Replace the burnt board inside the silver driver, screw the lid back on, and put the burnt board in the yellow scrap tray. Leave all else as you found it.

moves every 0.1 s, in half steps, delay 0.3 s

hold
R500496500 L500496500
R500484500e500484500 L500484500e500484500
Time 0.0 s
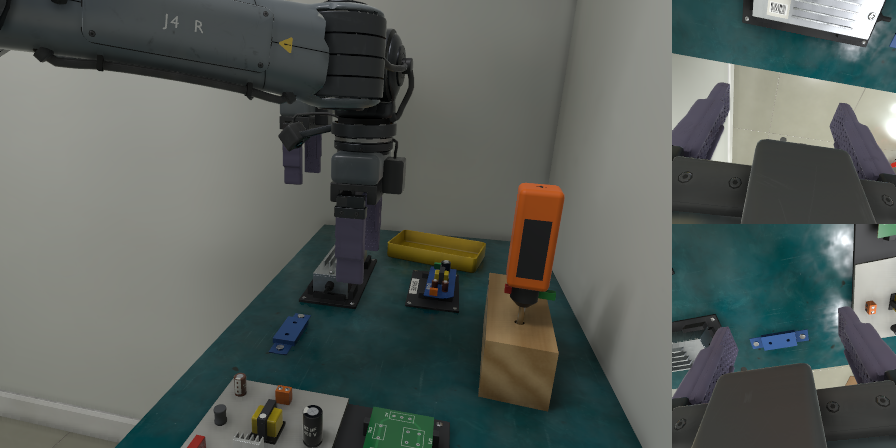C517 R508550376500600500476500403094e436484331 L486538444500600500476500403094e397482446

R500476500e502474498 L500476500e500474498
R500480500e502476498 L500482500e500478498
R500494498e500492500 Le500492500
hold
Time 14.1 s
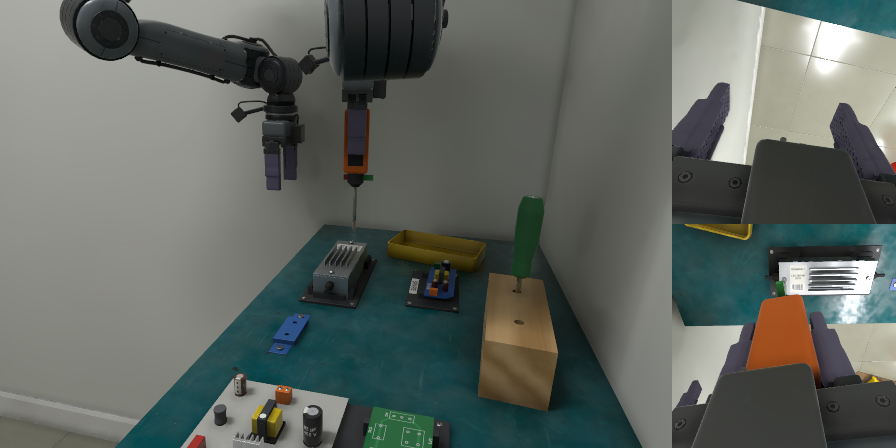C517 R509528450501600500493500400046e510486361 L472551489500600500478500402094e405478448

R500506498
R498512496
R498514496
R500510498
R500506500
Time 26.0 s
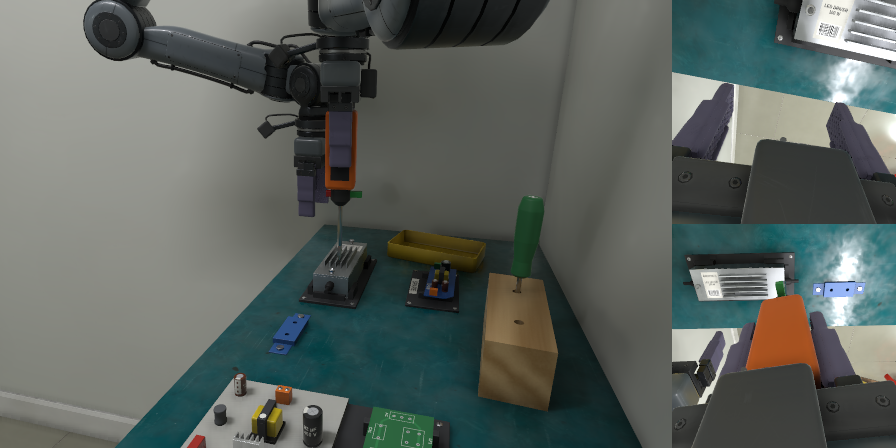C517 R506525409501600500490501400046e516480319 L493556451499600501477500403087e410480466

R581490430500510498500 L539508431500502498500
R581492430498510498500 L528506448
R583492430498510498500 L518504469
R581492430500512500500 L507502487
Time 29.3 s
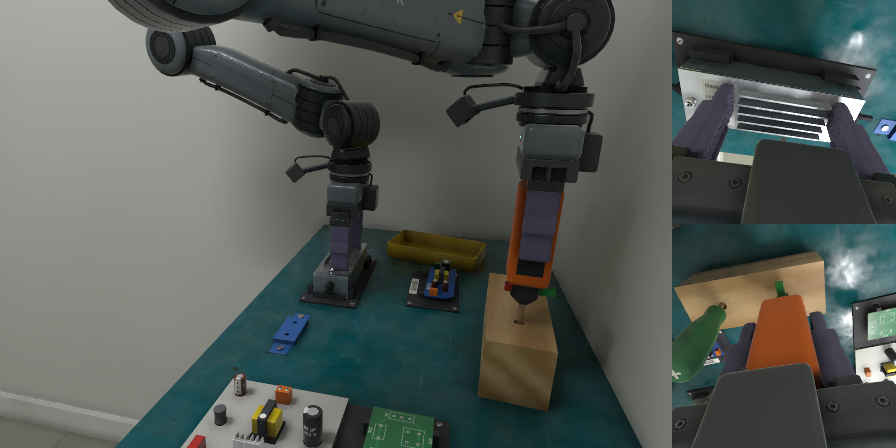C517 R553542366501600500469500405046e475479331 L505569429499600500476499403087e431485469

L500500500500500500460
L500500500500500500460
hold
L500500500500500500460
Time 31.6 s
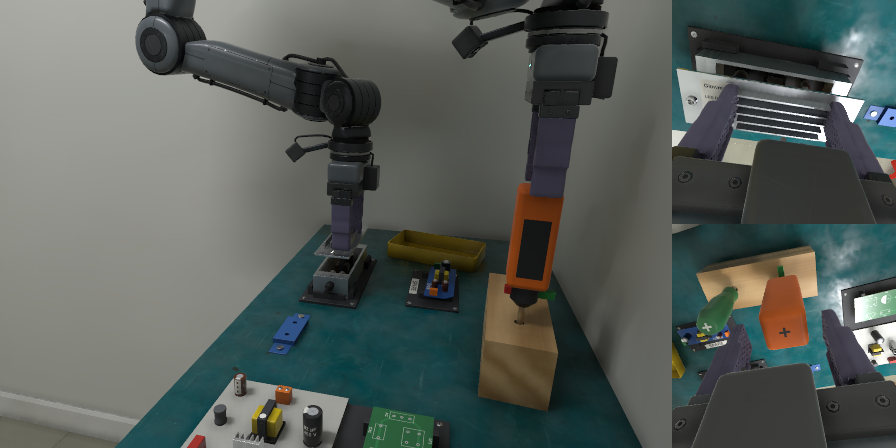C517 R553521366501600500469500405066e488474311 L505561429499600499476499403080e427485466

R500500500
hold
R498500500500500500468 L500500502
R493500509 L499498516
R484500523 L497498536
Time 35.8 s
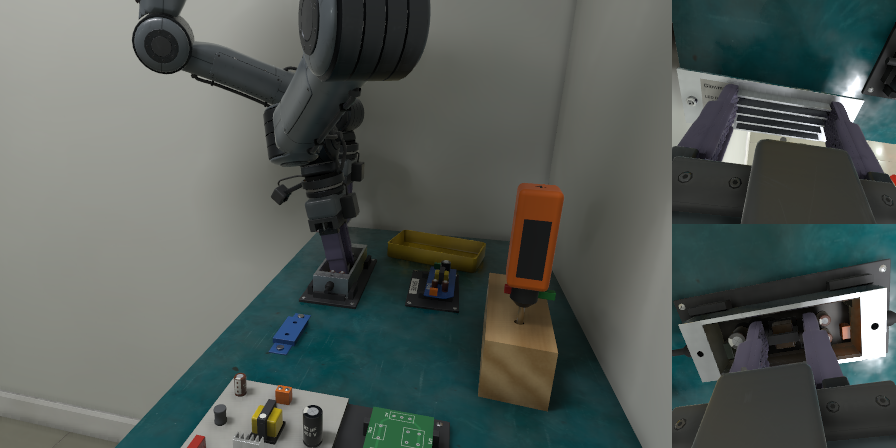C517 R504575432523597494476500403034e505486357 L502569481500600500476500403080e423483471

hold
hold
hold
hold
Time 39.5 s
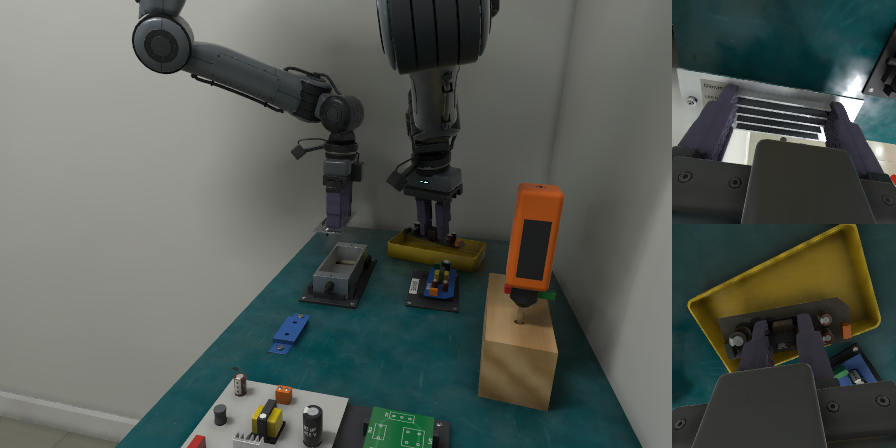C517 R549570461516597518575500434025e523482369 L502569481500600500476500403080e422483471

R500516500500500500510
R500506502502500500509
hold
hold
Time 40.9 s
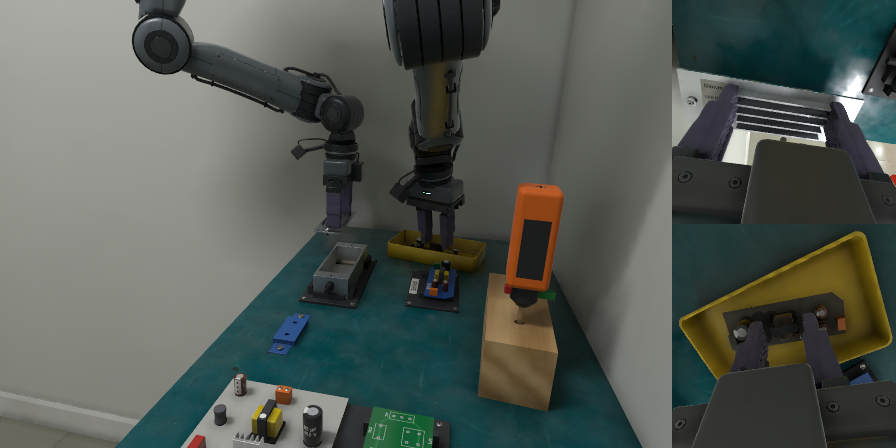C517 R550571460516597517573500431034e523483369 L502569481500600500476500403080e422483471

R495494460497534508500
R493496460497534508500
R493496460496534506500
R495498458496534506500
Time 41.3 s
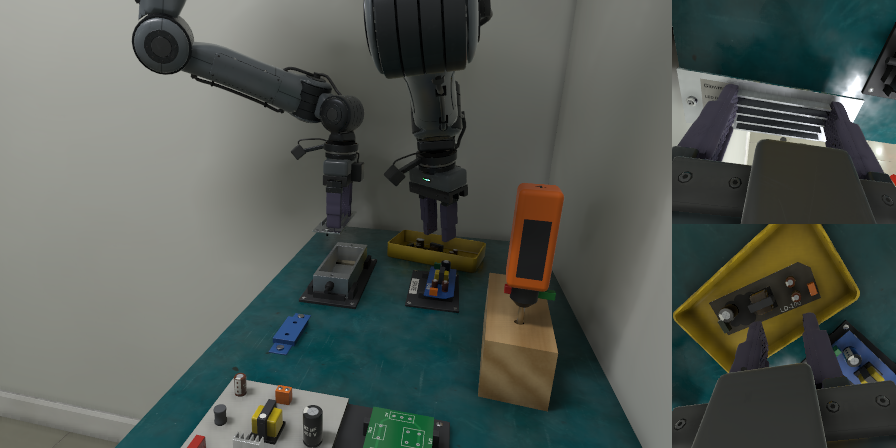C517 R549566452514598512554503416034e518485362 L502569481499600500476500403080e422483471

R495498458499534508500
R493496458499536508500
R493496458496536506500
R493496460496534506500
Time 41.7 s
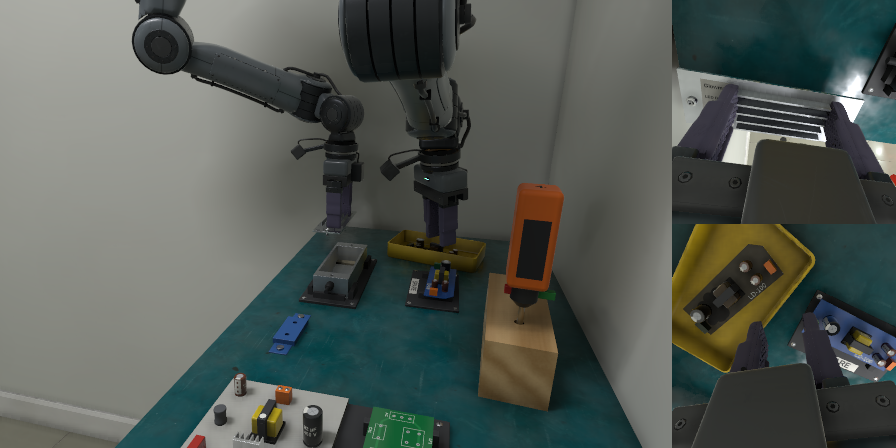C517 R547565443511599507529504404034e512486357 L502569481500600500476500403080e422483471

R495496460497534508500
R493498460499534508500
R493498460498534506500
R493496462496532506500
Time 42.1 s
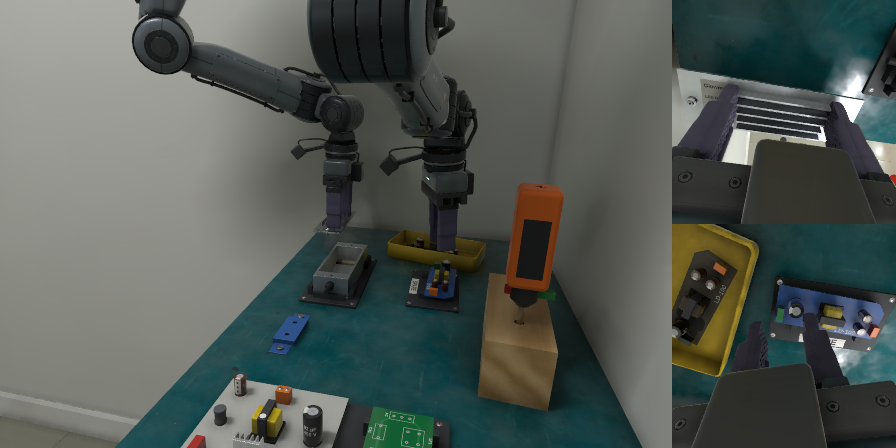C517 R546564433506600503502503400034e506487352 L502569481500600500476500403080e422483471

R496496468496528506500
R496498476498522504500
R497500486500512502500
hold
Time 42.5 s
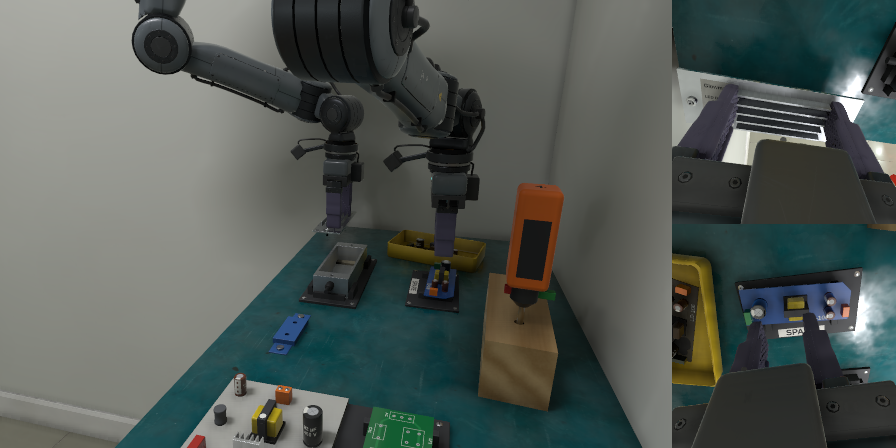C517 R544564425501600500478501403034e501486349 L502569481500600500476500403080e422483471

hold
hold
R500510500
R500522500
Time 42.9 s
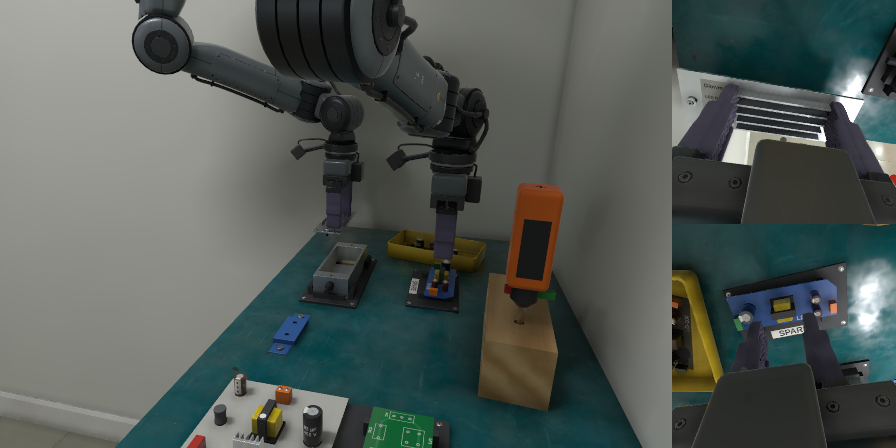C517 R544564423500600500472500404034e499486348 L502569481500600500476500403080e422483471

R500536502
R500546502
R500540500
R500524500500500500500
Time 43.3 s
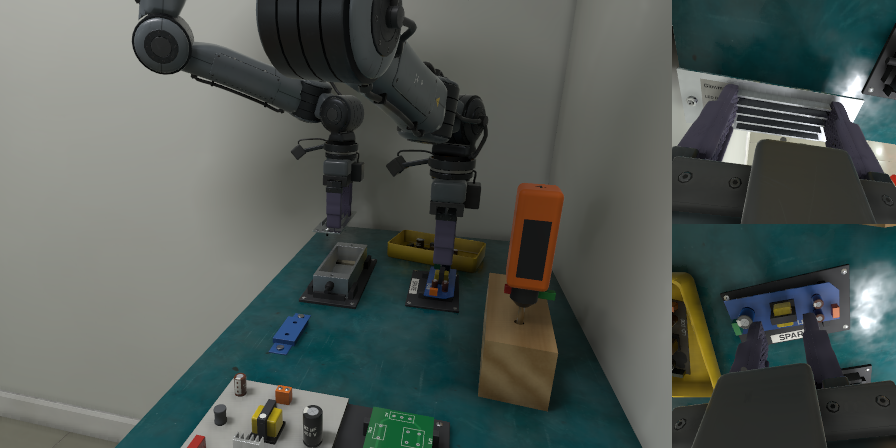C517 R544568423500600500472500404034e499486350 L502569481500600500476500403080e422483471

R500510500
hold
R500500500
R500500500500500500466
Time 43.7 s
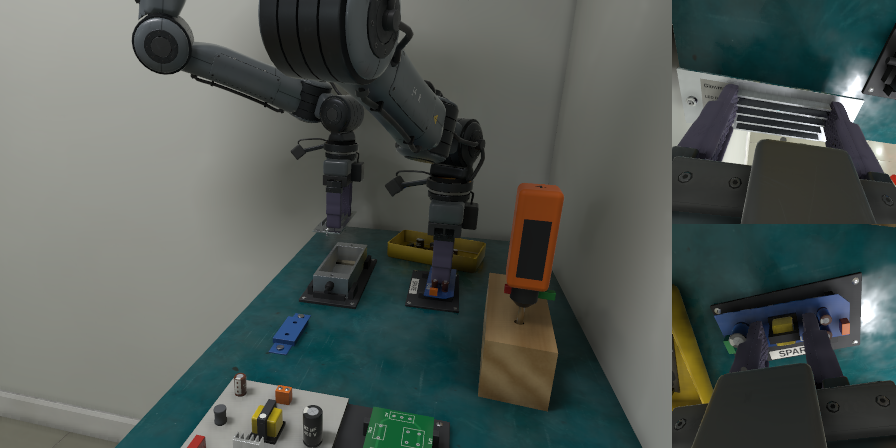C517 R544575424500600500472500404034e499486353 L502569481500600500476500403080e422483471

hold
hold
hold
hold
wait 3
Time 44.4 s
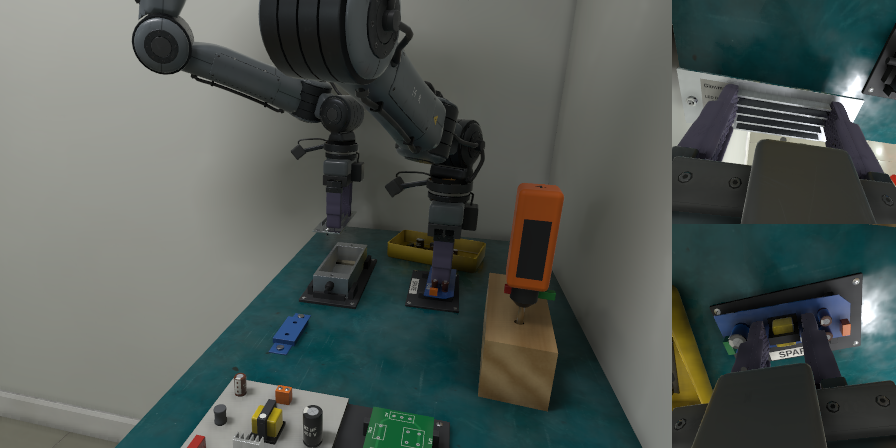C517 R544575424500600500472500404025e499486353 L502569481500600500476500403080e422483471

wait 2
R500488500
R500474500
R498460500
R488450503
R459458509502498500500
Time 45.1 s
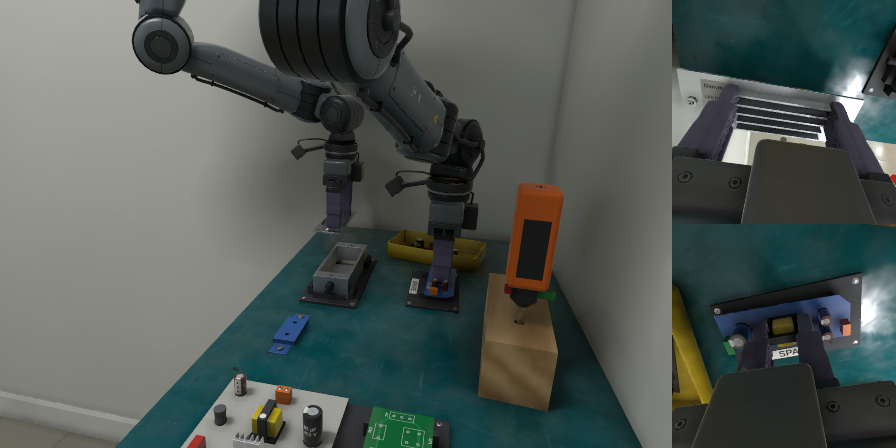C517 R544573424500600500472500404025e499486351 L502569481500600500476500403080e422483471

R427472515
R407482521504498500500
R405486521504498500500
R403490521504498500500
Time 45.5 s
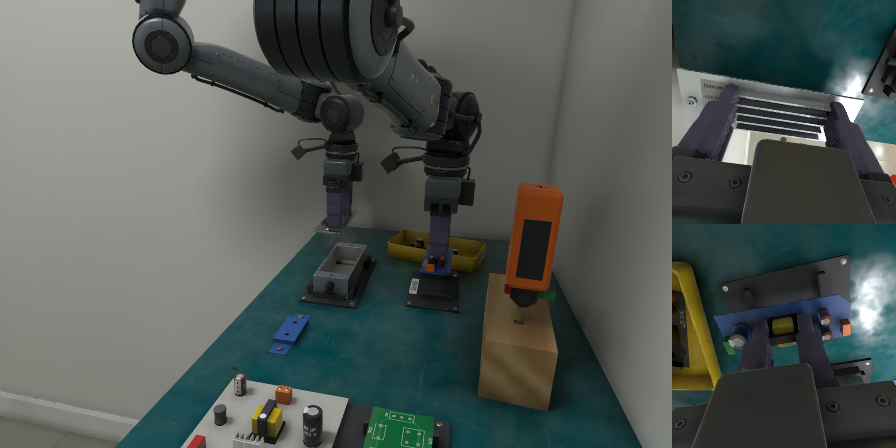C517 R538564425500600501473501404025e498486346 L502569481500600500476500403080e423483471

R405496521506496500500e505498486
R413504518e502498494
R431512513504498500500e492500505
R459518511
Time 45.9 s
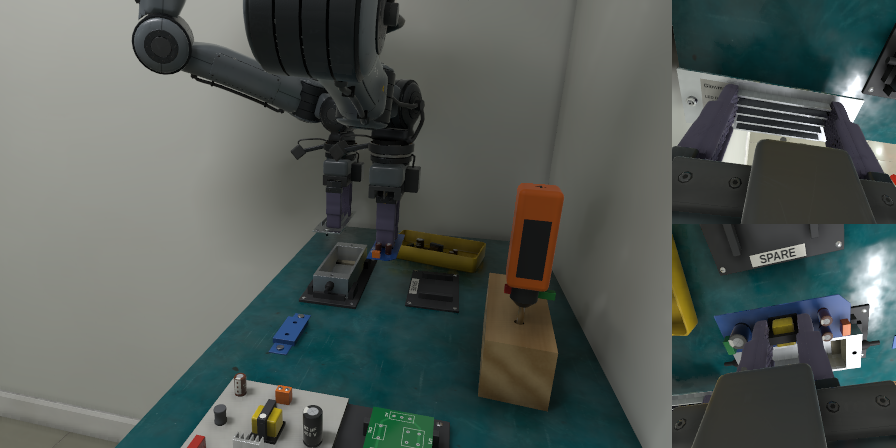C517 R516561430501600504475504403025e497486342 L502569481499600500476500403080e422483471

R484524503
R500516500
hold
hold
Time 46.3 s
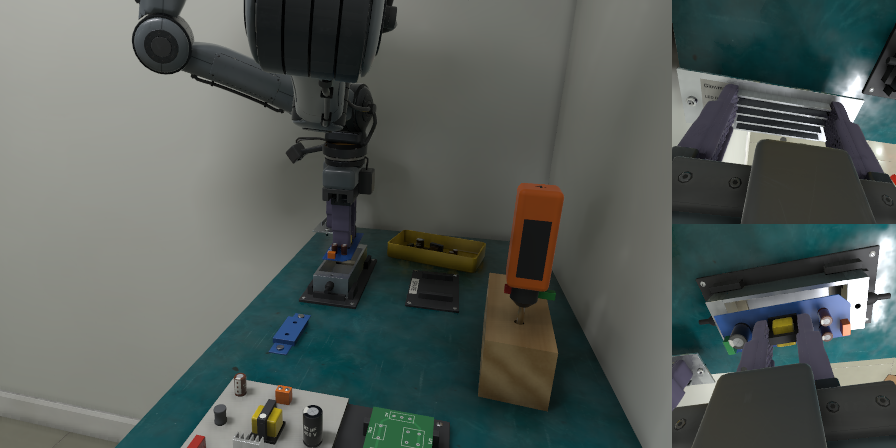C517 R503564432501600507476507403025e495486343 L502569481499600500476500403080e422483471

hold
R500504500
R500508500
R500510500
R500510500
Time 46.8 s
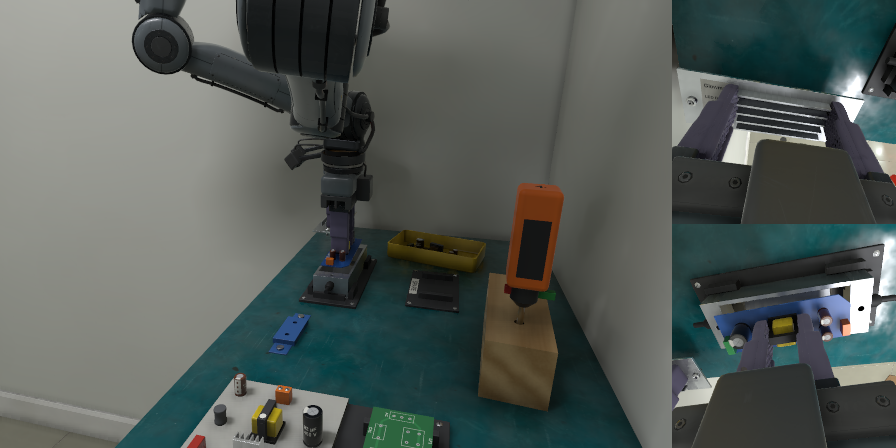C517 R504566432501600507476507403025e495486344 L502569481500600500476500403080e422483471

R500510500
R500510498
R500510498
R500510498
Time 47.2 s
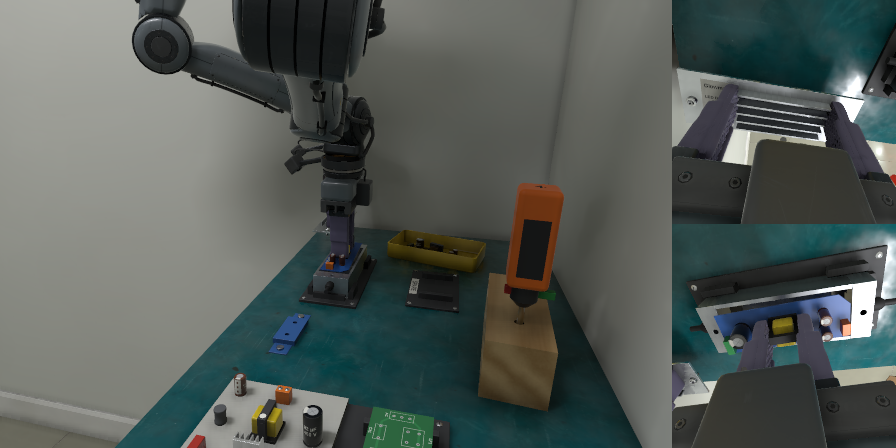C517 R503568432501600507476507403025e494486344 L502569481500600500476500403080e422483471

R500510500498500500500
R500510502496500502500
R500510502494500502500
R500510502494500500500
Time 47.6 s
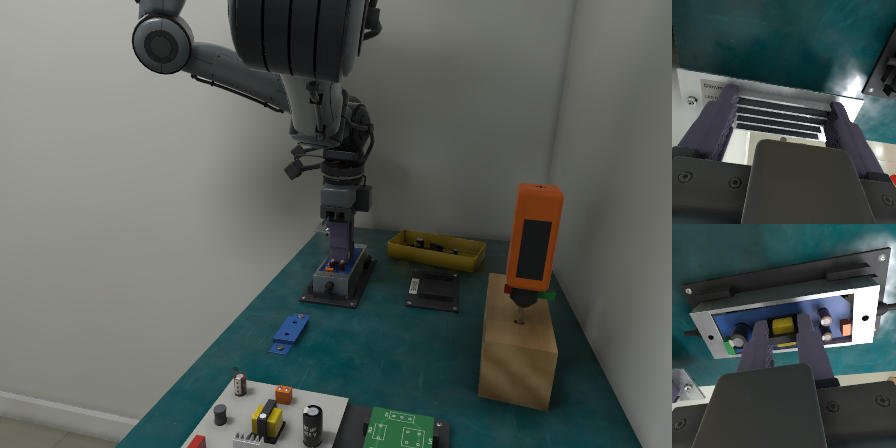C517 R503570432501600506476507403025e493486345 L502569481500600500476500403080e422483471

R500510500494500500500
R500510500494500502500
R500510500
R500510500
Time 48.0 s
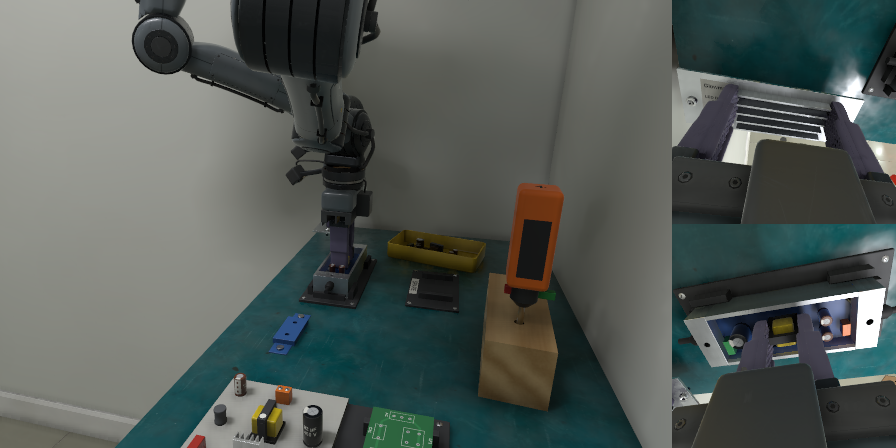C517 R503573432500600502476502403025e494486349 L502569481500600500476500403080e422483471

R500508500
R500504500
hold
hold
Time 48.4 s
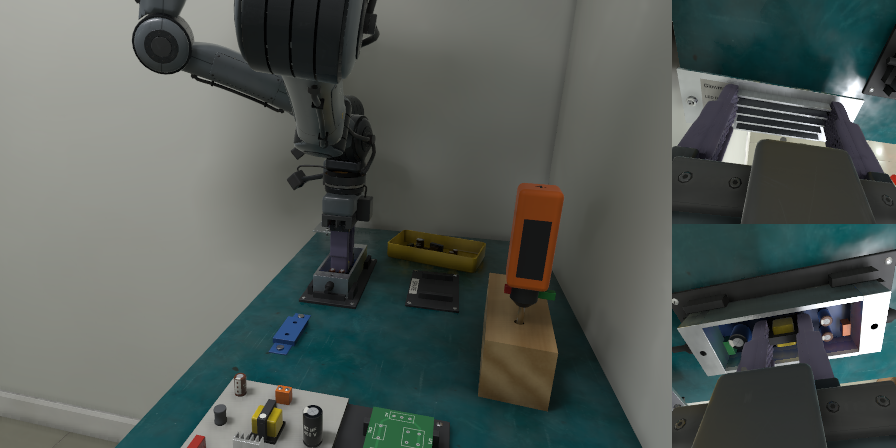C517 R503575432499600500476500403025e493486350 L502569481500600500476500403080e422483471

R500502500500500500510
R500502500500500500509
hold
hold
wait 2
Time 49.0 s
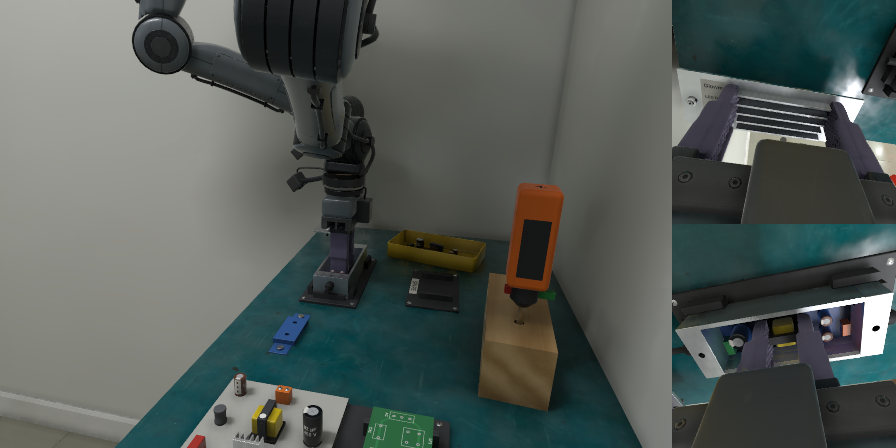C517 R503575432500600500476500403026e493486350 L502569481500600500476500403080e422483471

hold
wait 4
R500486500
R502470500 L500496500
R502450498 L500484496
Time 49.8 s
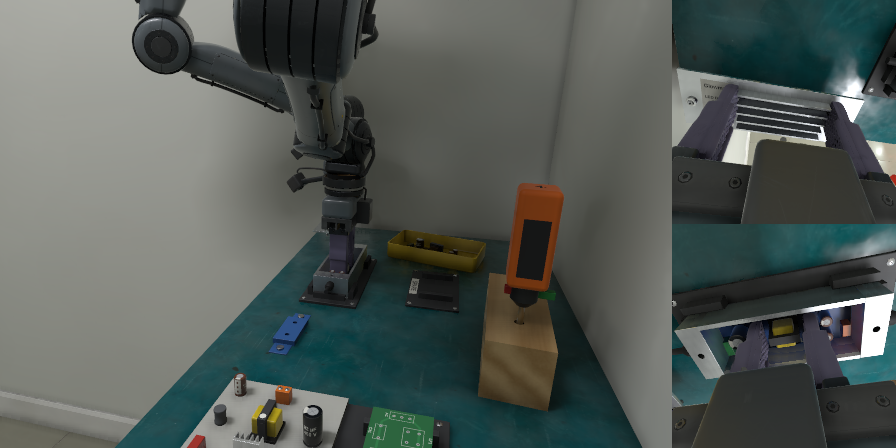C517 R503575432499600500476500403034e493486350 L502569481500600500476500403080e422483471

R507434491498500500532 L501470488
R522430470 L503462466
R540434449500502500500 L506464441
R549440432 L506478419
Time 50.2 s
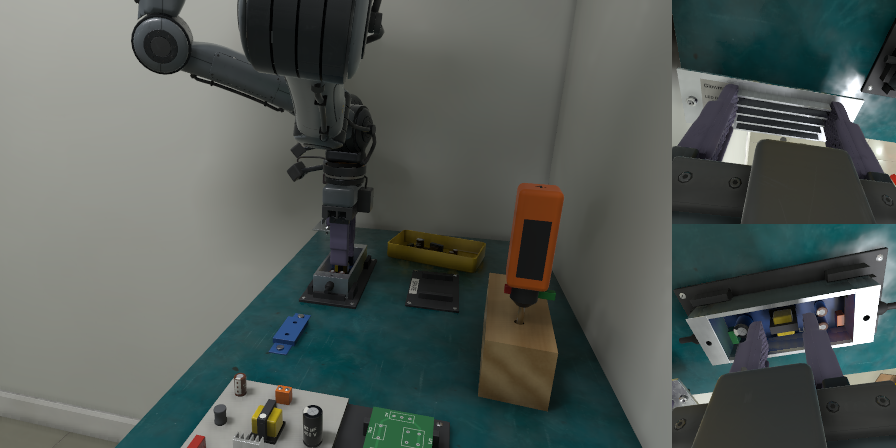C517 R504567432499600500476500403034e496486346 L502566480500600500476500403080e422483468

R553444428500502500500 L504492413
R555446428 L504498415
R555446428498502500500 L506500415
R555444428498504498500 L505500411498500500500
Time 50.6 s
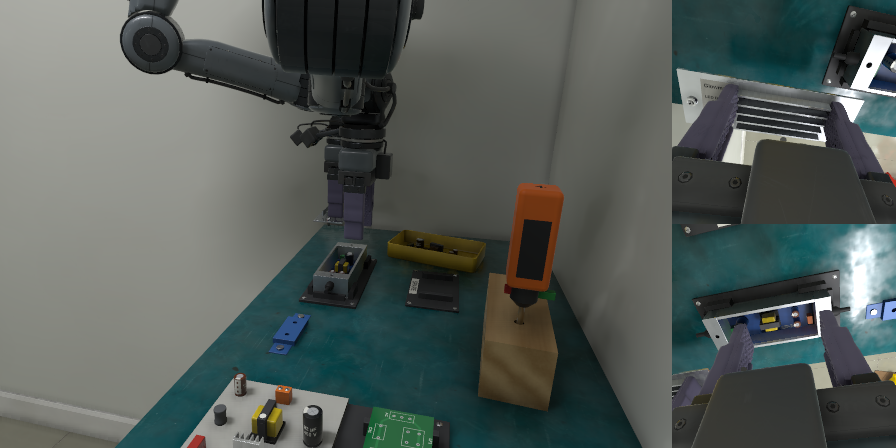C517 R513552420499600500475500403066e501484331 L503560466499600500476500403080e420484464

R555444428 L506500413
R553444428500502500500 L506500413
R553446430500502500500e467478462 L504500417
R553446430498502500500e470480470 L503502436
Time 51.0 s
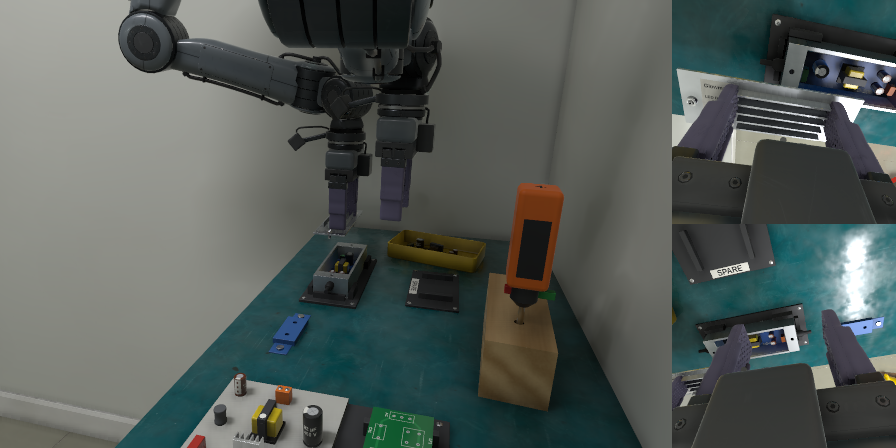C517 R524540404500600500473500404066e501480317 L504560447499600500476500403080e422484466

R555446430498502500500e472484476 L503504458
R557450428498504498500e471488484 L503504480
R557458426e469492494
R555474428500502500500e469498508 L500498500
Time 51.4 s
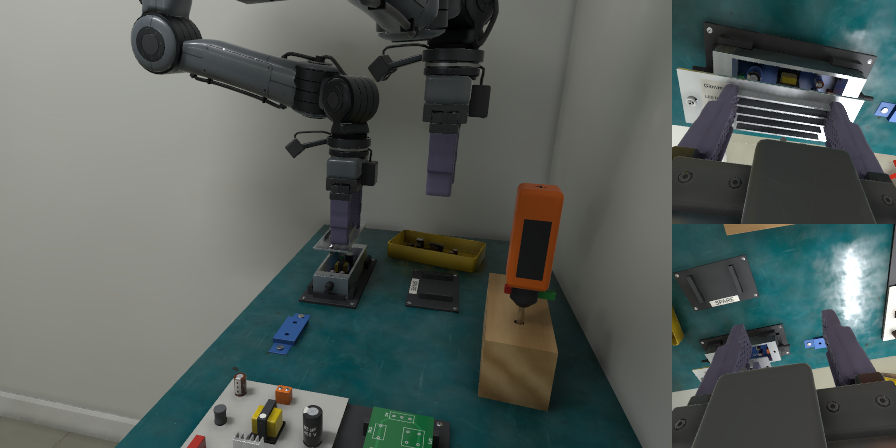C517 R536527388499600500472500404066e493475310 L505560431499600500476500403080e427484466

R551490432500502500500e471504518
R538500449
R524502468
R513502485
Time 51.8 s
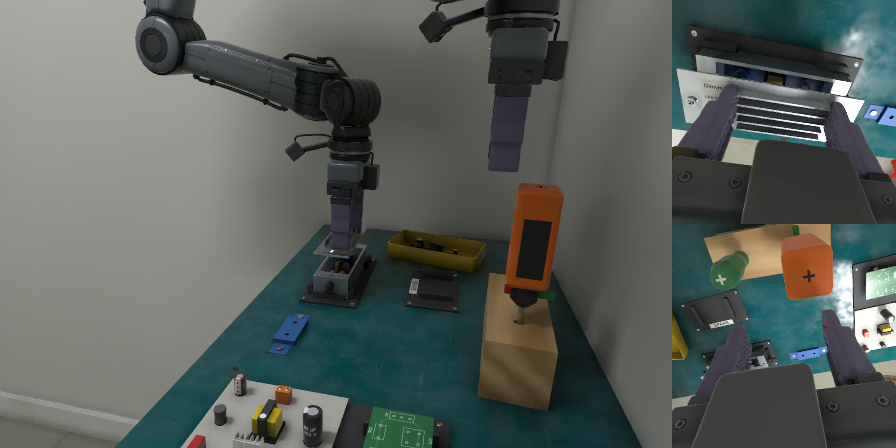C517 R549519372500600501470501405066e485475312 L505561429499600499476499403080e427485466

hold
hold
hold
R500514502
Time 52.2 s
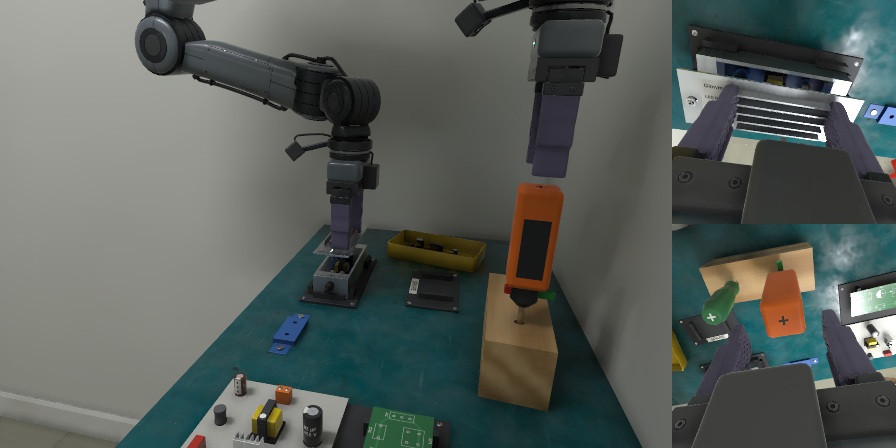C517 R553519366500600500470500405066e484475314 L505561429499600499476499403080e427485466

R500530502
R498550502
R500566500
R500572500
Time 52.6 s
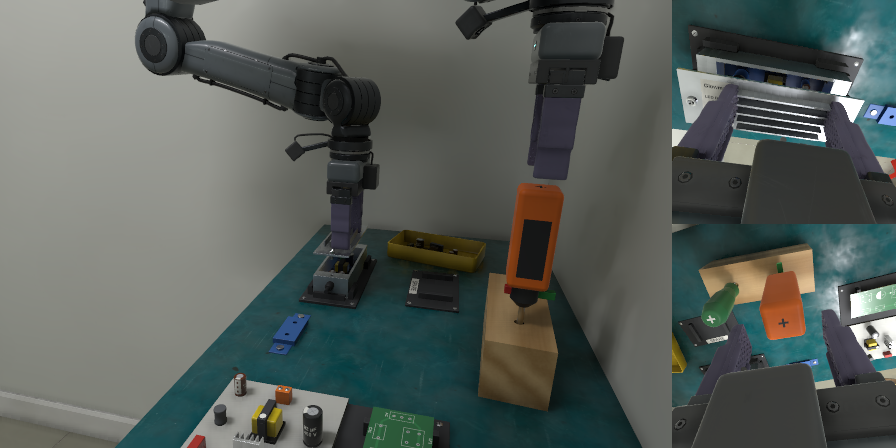C517 R553521366500600500470500405066e483476316 L505561429499600499476499403080e427485466

R500568500
R500550500
R500530500
R500514500
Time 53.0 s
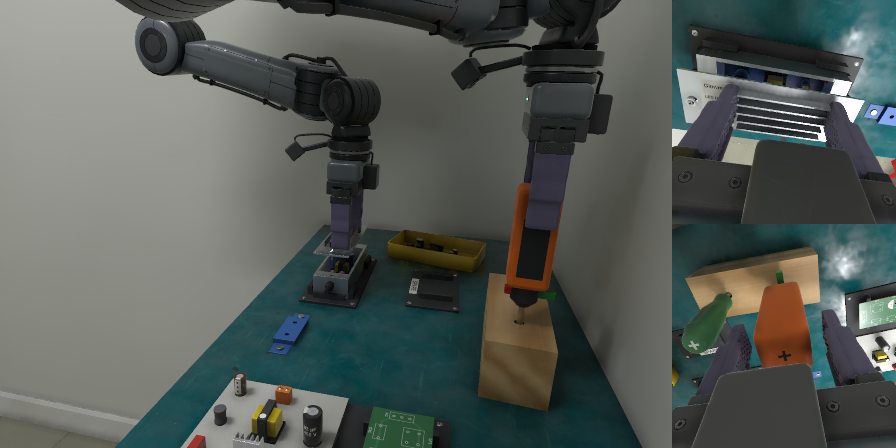C517 R553536366500600500470500405066e476478328 L505561429499600499476499403080e427485466

hold
hold
R500500500500500500460
R500500500500500500460
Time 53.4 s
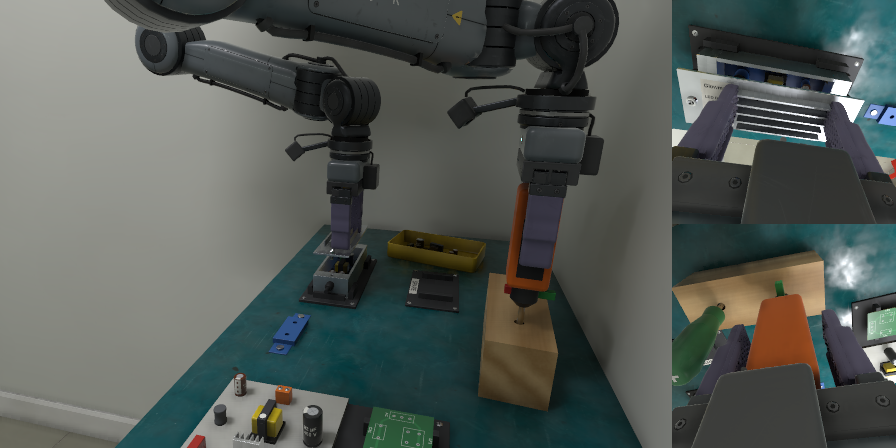C517 R553542366500600500470500405066e474478332 L505561429499600499476499403080e427485466

R500500500500500500460
hold
R500500500500500500460
R500500500500500500460
R500500500500500500490
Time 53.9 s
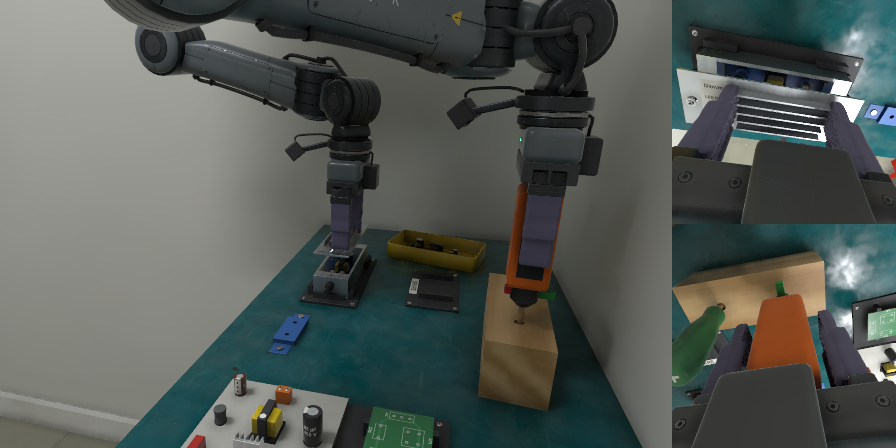C517 R553542366500600500470500405046e474478332 L505561429499600499476499403080e427485466

R500500500500500500490
R500500500500500500490
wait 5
L500512500
L500522500
L500526500
L500524500
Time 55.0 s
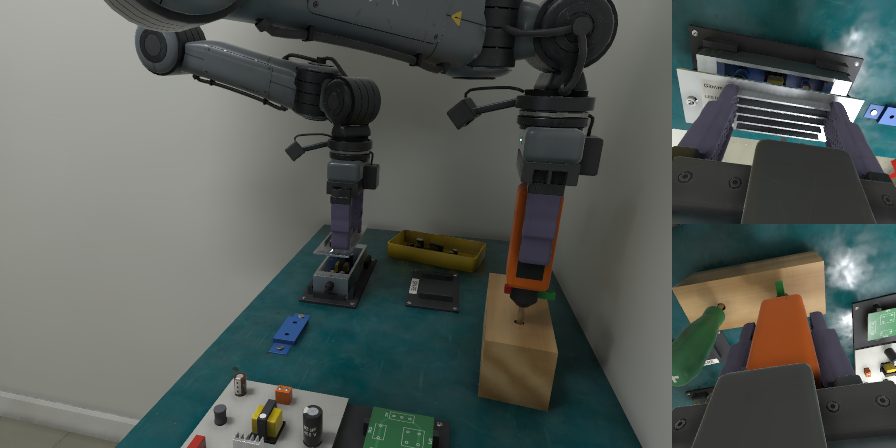C517 R553542366500600500470500405046e474478332 L505561429499600499476499403080e428485467

L500516500
L500508500
L498504500
L498504502
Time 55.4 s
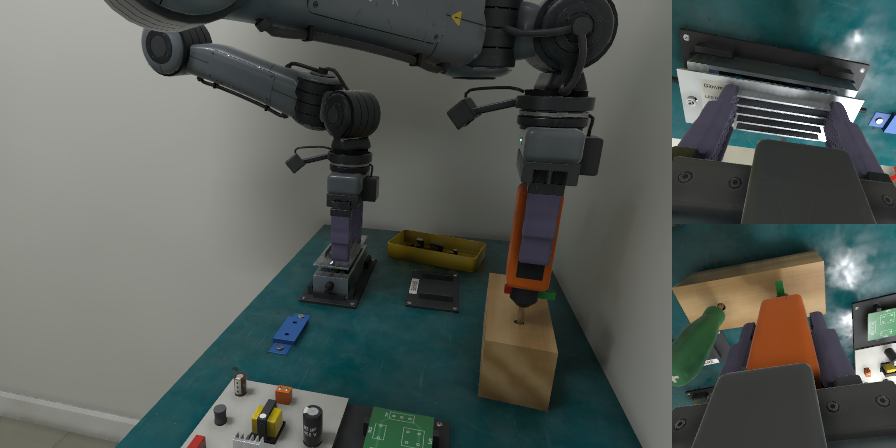C517 R553542366500600500470500405046e474478332 L505567429499600500476499403080e430485468

L500502500
hold
hold
hold
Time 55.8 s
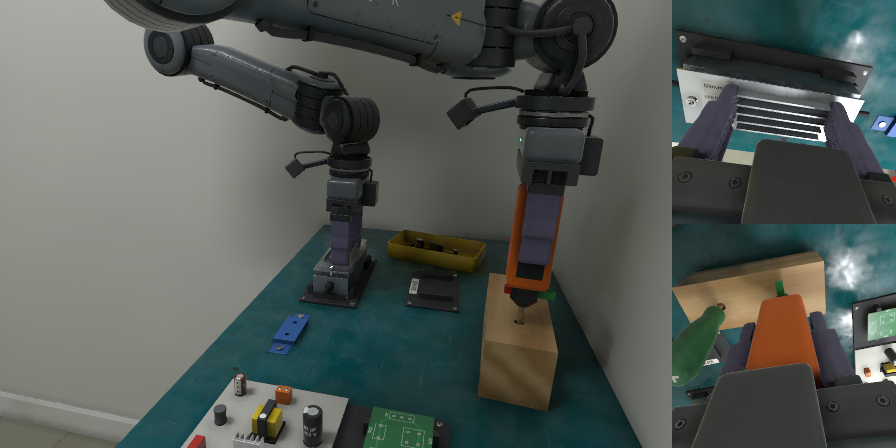C517 R553542366500600500470500405046e474478332 L505568429499600499476499403080e430485468

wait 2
L500500498
L500502498
L500504500
L500504500
L500506500
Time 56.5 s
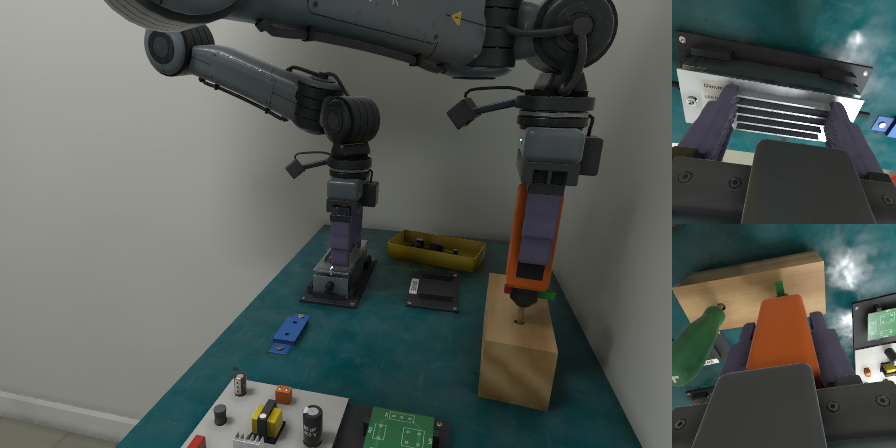C517 R553542366500600500470500405046e474478332 L505568429499600499476499403080e430485468

L500506500500500500510
L500504500500500500507
hold
hold
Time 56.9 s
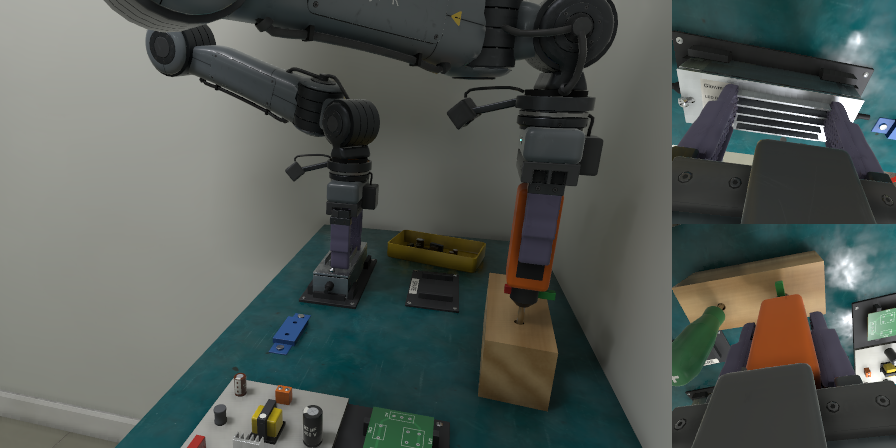C517 R553542366500600500470500405046e474478332 L505569429499600499476499403080e431485469

hold
hold
hold
hold
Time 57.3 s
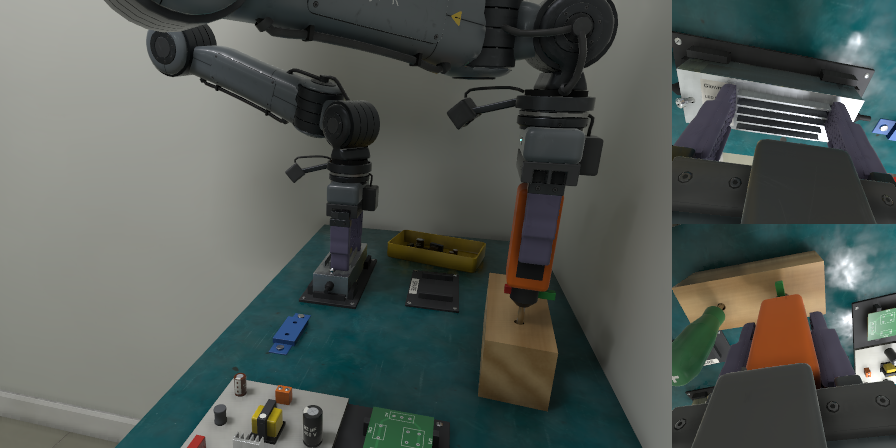C517 R553542366500600500470500405046e474478332 L505569429499600499476499403087e431485469

L500486500
L500474504500500500460
L504476522500500500460
L505486540500500500460
L508494552500500500460
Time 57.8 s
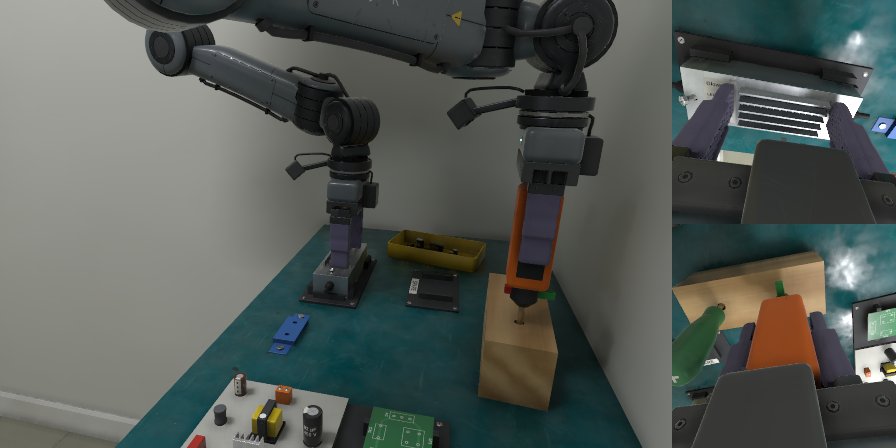C517 R553542366500600500470500405046e474478332 L505566429499600499476499403087e430485468

L508500556500500500460
L510500555502500498464
L510500553
L508502548
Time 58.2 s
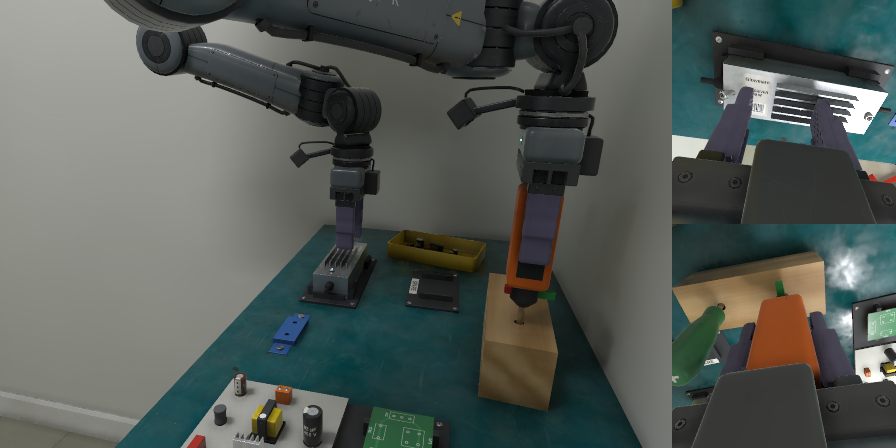C517 R553542366500600500470500405046e474478332 L507565440499600499476499403043e427485468

L505502534
L503500518
hold
hold
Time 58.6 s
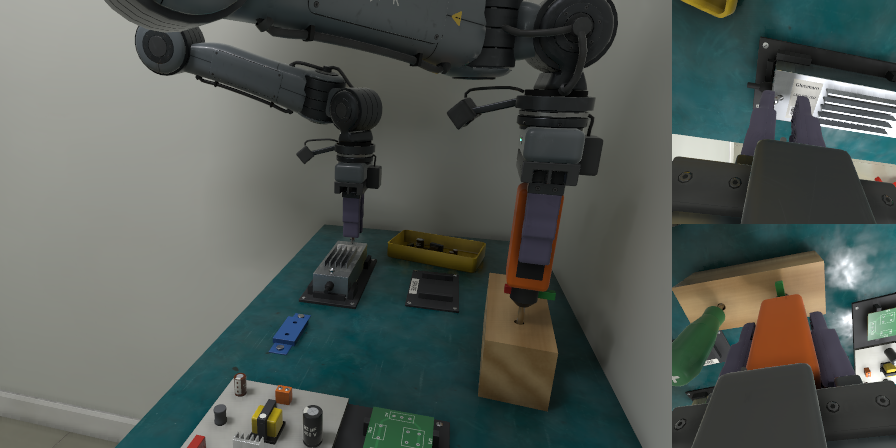C517 R553542366500600500470500405046e474478332 L508565450500600500476500403019e426484469

hold
L498502500
L498506498
L500510498
L500510500
